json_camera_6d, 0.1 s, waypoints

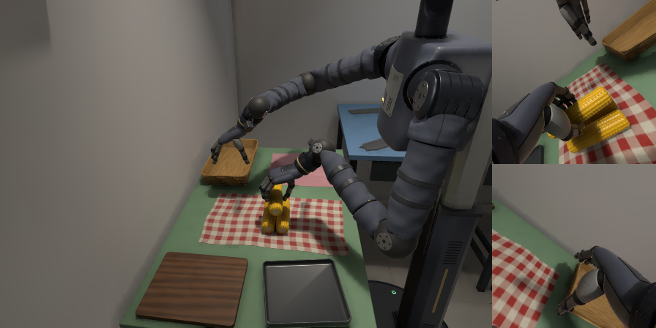R -55 -11 1192, 5 88 48, -99 -3 15, 96, tips 15 -12 123, 21 106 124, 4 106 125, -13 107 122, -28 104 102. L 99 104 1085, -13 86 49, 98 17 -4, 40, tips 15 -20 124, 21 -75 125, 4 -75 125, -13 -74 121, -28 -72 109. Camera 711, -5 -88 -48
{"right": {"position": [-0.055, -0.011, 1.192], "rotation": [-0.148, 0.478, -0.866, -0.988, -0.026, 0.155], "gripper": 0.096, "thumb": [0.015, -0.012, 0.123], "index": [0.021, 0.106, 0.124], "middle": [0.004, 0.106, 0.125], "ring": [-0.013, 0.107, 0.122], "little": [-0.028, 0.104, 0.102]}, "left": {"position": [0.099, 0.104, 1.085], "rotation": [0.122, -0.479, 0.869, 0.985, 0.169, -0.045], "gripper": 0.040, "thumb": [0.015, -0.020, 0.124], "index": [0.021, -0.075, 0.125], "middle": [0.004, -0.075, 0.125], "ring": [-0.013, -0.074, 0.121], "little": [-0.028, -0.072, 0.109]}}

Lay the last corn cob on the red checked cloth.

{"right": {"position": [-0.055, -0.010, 1.191], "rotation": [-0.148, 0.479, -0.865, -0.988, -0.026, 0.155], "gripper": 0.096, "thumb": [0.015, -0.012, 0.123], "index": [0.021, 0.106, 0.124], "middle": [0.004, 0.106, 0.125], "ring": [-0.013, 0.107, 0.122], "little": [-0.028, 0.104, 0.102]}, "left": {"position": [0.099, 0.106, 1.085], "rotation": [0.124, -0.482, 0.867, 0.984, 0.169, -0.047], "gripper": 0.026, "thumb": [0.015, -0.038, 0.120], "index": [0.021, -0.064, 0.123], "middle": [0.004, -0.070, 0.124], "ring": [-0.012, -0.071, 0.121], "little": [-0.028, -0.072, 0.109]}}
